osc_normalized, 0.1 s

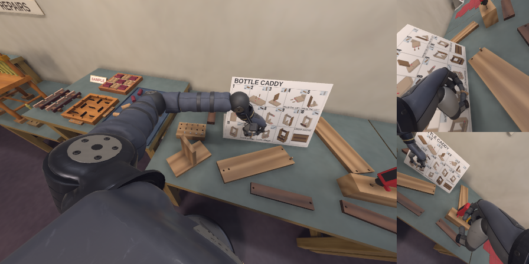R 467 -362 315, 0 0 -100, 87 49 0, 7, tips 18 31 106, 18 62 107, 7 44 74, -10 41 66, -21 39 60. L 559 103 79, 0 -1 -100, -77 64 -1, 0, tips 18 -35 106, 19 -53 108, 7 -44 63, -10 -42 56, -22 -42 51. Base. Head 40 51. Camera 109 49 568, 48 41 -77, 64 -77 0

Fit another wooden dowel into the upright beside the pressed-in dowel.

[0.000, 0.000, 0.000, 0.000, 0.000, 0.000, 0.86, 0.000, 0.000, 0.000, 0.000, 0.000, 0.000, 0.000, 0.000, 0.000, 0.000, 0.000, 0.000, 0.000, 0.000, 0.000, 0.066, -0.129, -0.020, -0.004, 0.003, -0.012, 0.99, 0.000, 0.000, 0.000, 0.000, 0.000, 0.000, 0.000, 0.000, 0.000, 0.000, 0.000, 0.000, 0.000, 0.000, 0.000, 0.000, 0.000, 0.000, 0.000, 0.000]
